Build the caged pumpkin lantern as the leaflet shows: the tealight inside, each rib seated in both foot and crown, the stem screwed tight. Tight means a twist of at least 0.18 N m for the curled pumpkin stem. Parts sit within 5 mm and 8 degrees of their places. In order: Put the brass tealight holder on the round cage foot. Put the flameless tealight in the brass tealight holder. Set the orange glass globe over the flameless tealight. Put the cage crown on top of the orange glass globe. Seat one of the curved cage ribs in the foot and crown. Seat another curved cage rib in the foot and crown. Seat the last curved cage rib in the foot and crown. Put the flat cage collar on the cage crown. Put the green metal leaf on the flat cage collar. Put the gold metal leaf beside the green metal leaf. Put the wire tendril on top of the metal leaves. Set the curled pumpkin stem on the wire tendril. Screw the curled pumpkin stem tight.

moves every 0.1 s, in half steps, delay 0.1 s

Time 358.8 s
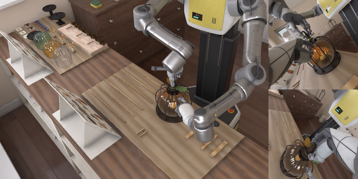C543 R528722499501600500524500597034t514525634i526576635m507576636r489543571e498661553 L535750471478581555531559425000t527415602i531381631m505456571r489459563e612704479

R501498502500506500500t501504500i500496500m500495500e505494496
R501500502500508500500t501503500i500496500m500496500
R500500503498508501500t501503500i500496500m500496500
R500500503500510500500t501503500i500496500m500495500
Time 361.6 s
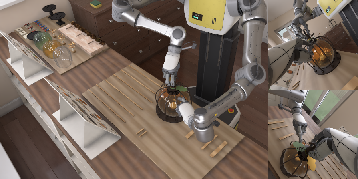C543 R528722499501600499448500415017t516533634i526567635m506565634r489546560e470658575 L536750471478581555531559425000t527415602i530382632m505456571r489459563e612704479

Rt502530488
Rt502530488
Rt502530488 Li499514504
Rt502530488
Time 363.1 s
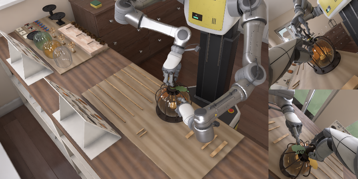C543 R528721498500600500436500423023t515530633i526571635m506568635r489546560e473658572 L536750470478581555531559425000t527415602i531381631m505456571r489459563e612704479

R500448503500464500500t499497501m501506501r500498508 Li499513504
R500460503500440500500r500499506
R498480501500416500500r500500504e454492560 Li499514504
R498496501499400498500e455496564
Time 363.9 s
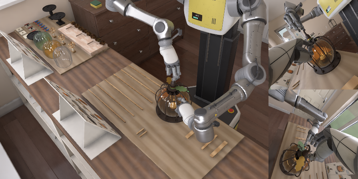C543 R528710499499600501532501405035t514525634i526576635m507577636r489543571e462647589 L535750471478581555531559425000t527415602i531381631m505456571r489459563e612704479

R500498497499416498500e506520485
R503498500499414498500e510558468
R501500504500410497500 Li499514503
R503500503503402497500
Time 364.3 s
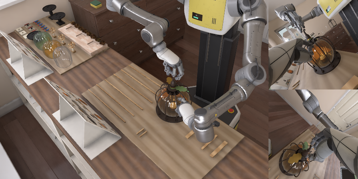C543 R528710498499600499583501444035t514525634i526576635m507577636r489543571e463650586 L536750471478581555531559425000t527415602i531381631m505456571r489459563e612704479

R504500502503396497500
R505498503502394499500
R504500505503392500500e584508413 Li499515504
R503500503503392503500e592490417
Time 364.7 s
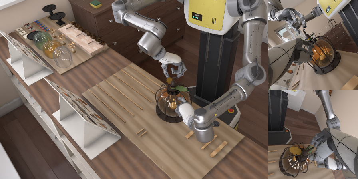C543 R528710498501600499599500516035t514525634i526576635m507577636r489543571e473660573 L535750471478581555531559425000t527415602i531381630m505456571r489459563e612704479

R503500503501394502500e593486421
R502502506501394502500e594456431 Li498516505
R501508504503406503500e588444446
R500518503501430504500e569460460
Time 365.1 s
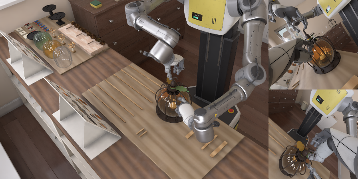C543 R528711499502600499557500582035t514525634i526577635m507577636r489543571e491654558 L535750471478581555531559425000t527415602i531381630m505456571r489459563e612704479

R498538504501456504500e549482474
R498550504501480502500e531506481
R498546504e515520490
R498530504 Li499516505
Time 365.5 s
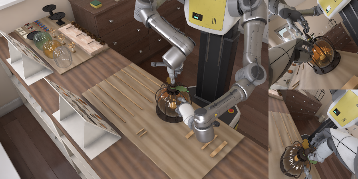C543 R528718499501600500524500597035t514525634i526576635m507577636r489543571e500649552 L536750471478581555531559425000t527415602i531381631m505456571r489459563e612704479

R500514503 Li499516505
R500504503
hold
hold
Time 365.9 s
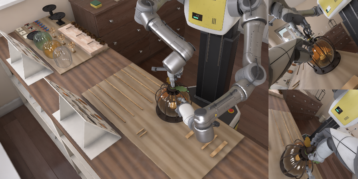C543 R528722499501600500524499597035t514525634i526576635m507577636r489543571e501651552 L536750471478581555531559425000t527415602i531381631m505456570r489459563e612704479

Re502516496 Li499516504
Re496532498
R500500503500498500500e494544502
Re494554500
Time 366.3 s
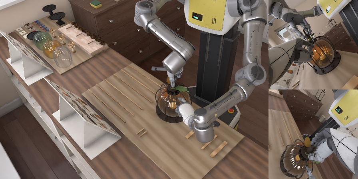C543 R528722499500600500524499597035t514525634i526576635m507577636r489543571e500654552 L536750471478581555531559425000t527415602i531382631m505456571r489459563e612704479

R500500503500500500500t501503500i500499501m500497500e496546501
R500500503500502500500t501506500i500496501m500494500e500520500
R501500504500504500500e503498497
R501498504500506500500t501505500i499494500m500494500e503494497
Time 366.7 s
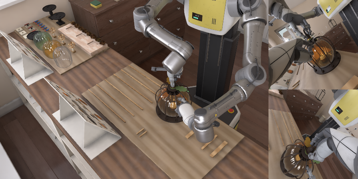C543 R528722498501600500525499597029t515529634i526574636m507573636r489543571e498662553 L535750471478581555531559425000t527415602i531382631m505456571r489459563e612704479

R500500503500508500500t501504500i499493500m500494500e502504499
R500500503500508500500t500499500i500493500m500494500
R500500503500510500500m500499500
R500502503500510500500t501511497i499495498m499495498r500500499
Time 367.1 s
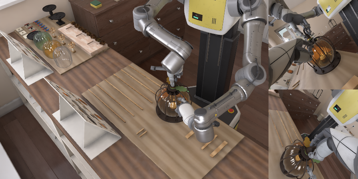C543 R528722499500600501530499595022t515530635i526568636m507568636r489543571e497661553 L536750471478581555531559425000t527415602i531382631m505456571r489459563e612704479

R500504503500520500500t503525492i498490496m499490495r500500497 Li499515504
R500504500500538500500t504535487i497485494m499485493
R498506501498560501500t504533487r500500497
R500506503497584500500t503532488i497484494r500500497e440506540
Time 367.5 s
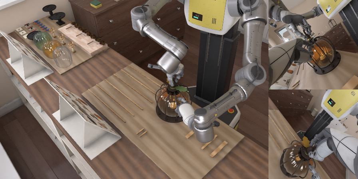C543 R528723498500600501550500586018t516533634i526568636m506566635r489543569e495662555 L536750471478581555531559425000t527415602i531382631m505456571r489459563e612704479

R500506503499600498500t503531488r500500497e423498555
R498506501500606497500t503531487r500500497
R498506501500608497500t503532487r500501497e422492571
R498506501499606498500t503532487r500501497
